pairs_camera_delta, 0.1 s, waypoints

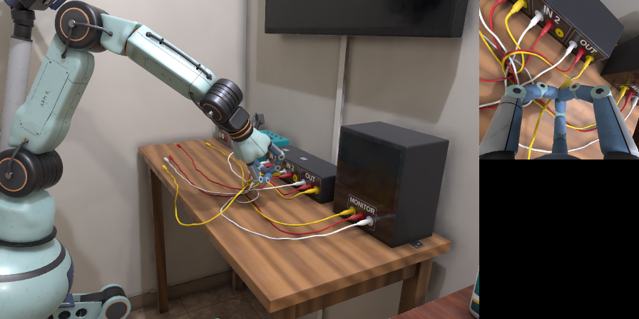R 78 39 1008, 47 67 57, 56 27 -78, 0, tips 0 -9 133, 5 3 130, -7 7 134. Base. Camera 436, 1 -95 -31

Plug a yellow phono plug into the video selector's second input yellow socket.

position x=+7 y=-5 z=+57 rotation rx=+0.7 ry=-1.1 rz=-0.2 grip=+8 thumb thumb_x=+0 thumb_y=+16 thumb_z=-14 index index_x=-15 index_y=-9 index_z=-14 middle middle_x=+20 middle_y=-14 middle_z=-21 | base forward=+0 left=+0 turn_left=+0.0
